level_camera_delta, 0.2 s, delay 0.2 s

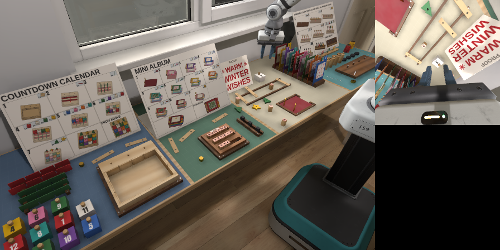R 378 498 1098, 3 98 17, -99 0 16, 30. Base. Camera 1416, -2 65 76, 100 3 0

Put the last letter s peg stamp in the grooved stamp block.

R481560597501483500500 B500500500
